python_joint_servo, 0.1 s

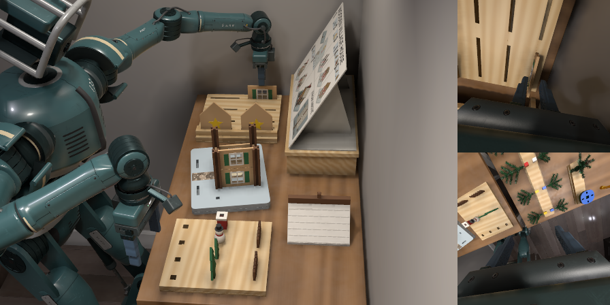R joints 117 62 -93 101 -73 108 -139, 423 -322 328, 0 0 -100, 0 -100 0, 84. L joints 78 81 -90 51 -84 80 -19, 364 698 94, 0 1 -100, -20 98 1, 24. Torso joints 393. Base. Camera 902 -1099 1202, -28 75 -60, 95 31 -6
right.servo_j([2.038, 1.085, -1.628, 1.758, -1.281, 1.877, -2.429])
right.gripper.move(0.084)
left.servo_j([1.369, 1.407, -1.577, 0.890, -1.472, 1.391, -0.327])
left.gripper.move(0.024)
torso.move(0.393)
base.move(0.000, 0.000, 0.000)

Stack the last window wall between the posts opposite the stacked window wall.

left.servo_j([1.331, 1.392, -1.586, 0.877, -1.447, 1.352, -0.330])
